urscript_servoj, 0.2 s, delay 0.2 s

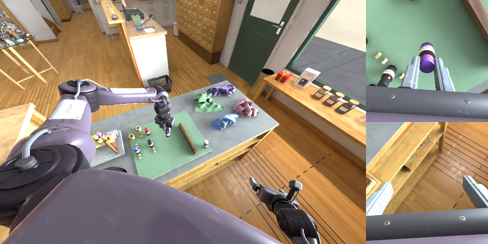R joints -46 19 7 136 -12 -49 27, 370 -260 193, 64 0 -77, 1 -100 0, 110. L joints 74 53 -100 85 -66 -8 126, 483 311 133, 1 0 -100, 9 -100 0, 22. Torso joints 892. Base. Camera 123 31 795, 55 25 -79, 41 -91 0
servoj([-0.8025, 0.3273, 0.1195, 2.3668, -0.2156, -0.8478, 0.4751]) # right
rq_move(0) # right
servoj([1.2896, 0.9236, -1.7491, 1.4841, -1.1441, -0.1360, 2.2048]) # left
rq_move(205) # left
set_torso([0.892])
set_base([0.000, 0.000, 0.0000])

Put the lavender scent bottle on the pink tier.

servoj([-0.8000, 0.3275, 0.1187, 2.3642, -0.2160, -0.8483, 0.4753]) # right
servoj([1.3396, 1.1850, -1.7288, 1.5868, -1.1892, -0.0944, 2.0903]) # left
rq_move(254) # left
set_base([0.000, 0.000, 0.0002])
